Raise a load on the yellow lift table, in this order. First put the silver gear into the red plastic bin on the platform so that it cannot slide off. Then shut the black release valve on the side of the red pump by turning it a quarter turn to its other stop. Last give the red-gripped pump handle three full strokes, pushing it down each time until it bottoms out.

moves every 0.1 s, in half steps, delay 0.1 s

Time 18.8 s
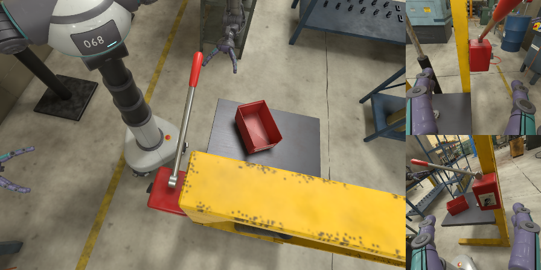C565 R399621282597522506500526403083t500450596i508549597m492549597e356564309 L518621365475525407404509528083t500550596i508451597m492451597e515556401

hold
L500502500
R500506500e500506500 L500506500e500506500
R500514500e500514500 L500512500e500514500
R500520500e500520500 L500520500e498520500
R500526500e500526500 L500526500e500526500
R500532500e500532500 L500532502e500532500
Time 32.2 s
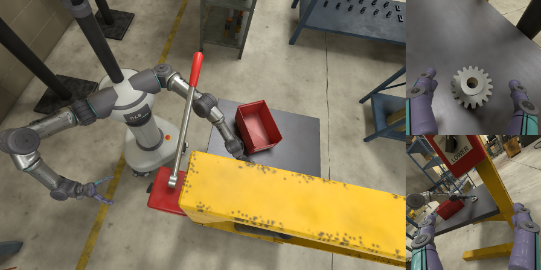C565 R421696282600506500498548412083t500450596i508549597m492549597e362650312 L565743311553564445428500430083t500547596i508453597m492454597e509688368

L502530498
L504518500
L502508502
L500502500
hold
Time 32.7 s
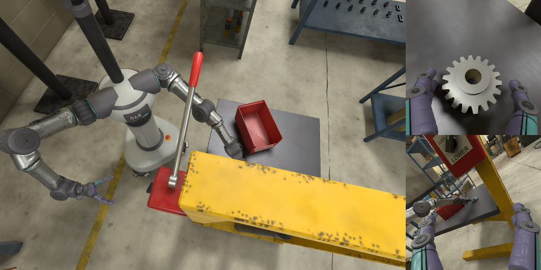C565 R421696282600506500498548412083t500450596i508549597m492549597e362650312 L565749311553565445428500431083t500548596i508453597m492454597e508696370

hold
Lt500498500i500502500m500502500
Lt500494500i500505500m500505500
Lt500491500i500508500m500508500
Lt500489500i500510500m500510500
Lt500491500i500511500m500511500
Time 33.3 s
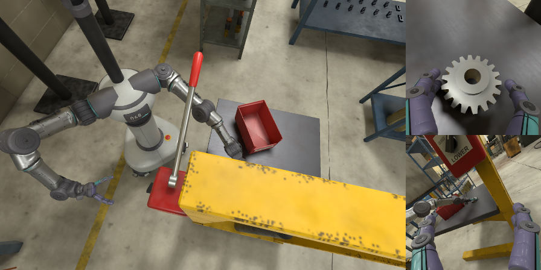C565 R421696282600506500498548412083t500450596i508549597m492549597e362650312 L565749310553565445428500431070t500541596i508459597m492460597e508696370

Lt500493500i500511500m500511500
Lt500495500i500499500m500498500
Lt500493501i500507500m500508500
Lt500473497i500522498m500522498
Lt500459486i500536491m500537491
R502496500 L498494500t500457484i500536491m500536491
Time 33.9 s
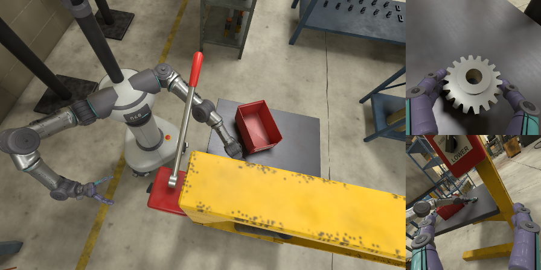C565 R421696282600506500498548412083t500450596i508549597m492549597e362650312 L565749310553564445428500431058t500535597i508466597m492466597e508696370

R508490500502502498500 L496480500t500456480i500538488m500538488
R516482503506504496500 L496458504t500456479i500538487
R524476503508506494500 L497434510500502500500
R528472502508506492500 L497416514502504502500
R528470502508506492500 L493404512502506502500
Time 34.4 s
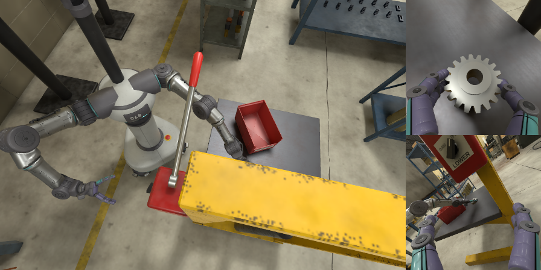C565 R424693282600503498496551414083t500450596i508549597m492549597e362648313 L564741311552565445427500431055t500534597i508468597m492467597e509683369

R528468502508506492500 L493398512504508502500
R528468502508508492500 L495396516504510502500e517430555
R530470504508508492500 L500400528504510504500t500456480i500537488
R530470504508506494500 L511412549504512504500
R528470502508506494500 L522434567504516504500t500457481i500536489m500536489
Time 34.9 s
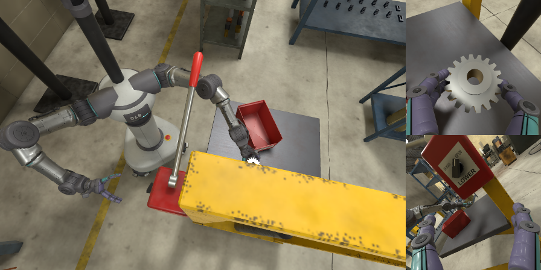C565 R433684282600496491495559419083t500450596i508549597m492549597e364645315 L564712317546568443422500438055t500534597i508468597m492468597e514661385

R528468502508506492500 L532462584504516502500
R528470502508506492500 L537486592506516502500
R528470504508508492500 L539500594506516502500
R528470504508508492500 L541504594504516502500
R526472501508506494500e518486505 L539504590504514502500
